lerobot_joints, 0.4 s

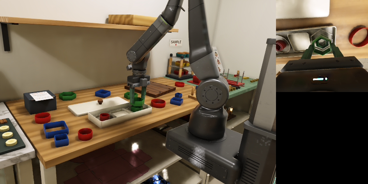R joints -25 27 113 0 41 26, 400 87 930, 0 0 -100, -1 -100 0, 63. Torso joints 471. Base. Camera -310 741 1270, 70 -65 -30, -66 -75 6
{"j1.pos": -25.0, "j2.pos": 26.5, "j3.pos": 112.7, "j4.pos": -0.2, "j5.pos": 40.9, "j6.pos": 25.5, "grip.pos": 57, "t1.pos": 471.1, "forward.pos": 0.0, "left.pos": 0.0, "turn_left.pos": 0.0}

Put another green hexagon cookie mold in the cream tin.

{"j1.pos": -25.0, "j2.pos": 29.9, "j3.pos": 113.6, "j4.pos": -0.2, "j5.pos": 36.6, "j6.pos": 25.5, "grip.pos": 54, "t1.pos": 471.1, "forward.pos": 0.0, "left.pos": 0.2, "turn_left.pos": 0.0}
